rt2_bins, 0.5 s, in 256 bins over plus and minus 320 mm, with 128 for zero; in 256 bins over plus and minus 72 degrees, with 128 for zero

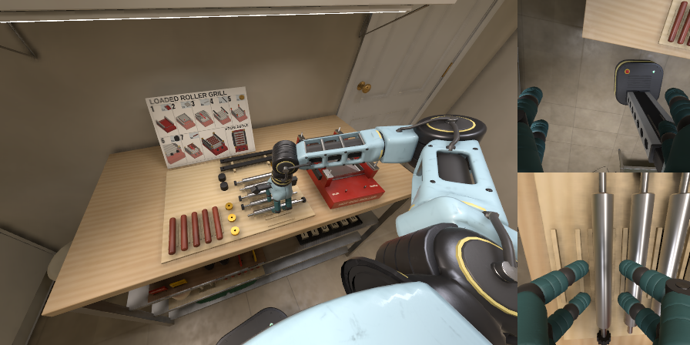R 395 -257 53, 7 -2 -100, 98 -18 7, 28, tips 19 -22 131, 19 22 131, -19 22 131, -19 -22 131. L 349 339 388, 0 0 -100, 0 -100 0, 112, tips 19 66 131, 19 -66 131, -19 -66 131, -19 66 131. Base. Head -28 46. Camera 124 -38 558, 61 -33 -72, -48 -88 0

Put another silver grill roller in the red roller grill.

0 128 128 121 128 128 128 192 128 128 128 128 128 128 128 128 128 128 128 128 128 128 128 128 128 128 0 128 128 128 128 128 128 128 128 128 128 128 128 128 128 128 128 128
